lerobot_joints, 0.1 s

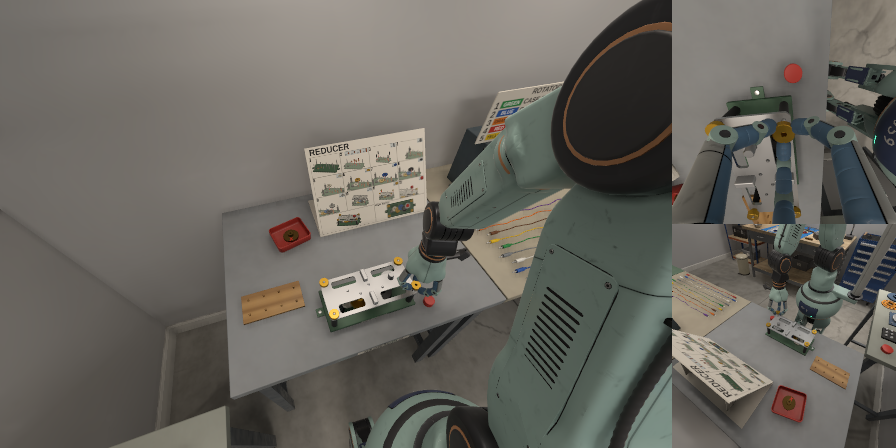R joints 11 15 136 2 24 -165, 325 -62 103, 0 0 -100, -88 47 0, 19, tips 0 -18 146, 16 9 146, -15 8 146. Torso joints 316. Base. Camera 46 197 715, 65 -11 -76, -17 -99 0
{"j1.pos": 10.7, "j2.pos": 15.2, "j3.pos": 135.8, "j4.pos": 2.3, "j5.pos": 24.3, "j6.pos": -164.8, "grip.pos": 13, "thumb_x.pos": 0.0, "thumb_y.pos": -18.3, "thumb_z.pos": 145.9, "index_x.pos": 15.7, "index_y.pos": 8.5, "index_z.pos": 145.8, "middle_x.pos": -14.5, "middle_y.pos": 8.1, "middle_z.pos": 146.0, "t1.pos": 315.5, "forward.pos": 0.0, "left.pos": 0.0, "turn_left.pos": 0.0}

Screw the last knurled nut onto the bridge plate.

{"j1.pos": 10.7, "j2.pos": 15.9, "j3.pos": 135.9, "j4.pos": 2.4, "j5.pos": 23.6, "j6.pos": -164.8, "grip.pos": 3, "thumb_x.pos": 0.0, "thumb_y.pos": -6.1, "thumb_z.pos": 140.6, "index_x.pos": 0.7, "index_y.pos": -1.0, "index_z.pos": 137.0, "middle_x.pos": 0.0, "middle_y.pos": -0.7, "middle_z.pos": 137.6, "t1.pos": 315.5, "forward.pos": -0.2, "left.pos": 0.0, "turn_left.pos": 0.0}
